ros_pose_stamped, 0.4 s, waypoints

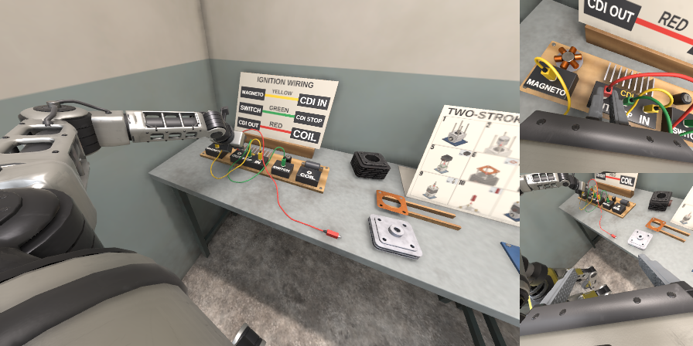R 265 -235 311, 34 69 -64, 88 -48 -5, 110. L 549 460 82, 65 20 -73, 30 -96 0, 12. Base. Head 35 40. Camera 110 48 446, 63 44 -64, 57 -82 0
right_pose: {position: {x: 0.2651, y: -0.2349, z: 0.3110}, orientation: {x: -0.785, y: -0.453, z: -0.351, w: 0.237}}
right_gripper: {position: 0.1100}
left_pose: {position: {x: 0.5492, y: 0.4603, z: 0.0823}, orientation: {x: -0.920, y: -0.138, z: -0.362, w: 0.056}}
left_gripper: {position: 0.0118}
base: {forward: 0.0000, left: 0.0000, turn_left: 0.000}
head: {pan: 0.606, tilt: 0.700}

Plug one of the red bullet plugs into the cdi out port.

left_pose: {position: {x: 0.5488, y: 0.4608, z: 0.0663}, orientation: {x: -0.920, y: -0.138, z: -0.362, w: 0.056}}
left_gripper: {position: 0.0000}
base: {forward: -0.0001, left: 0.0000, turn_left: 0.000}
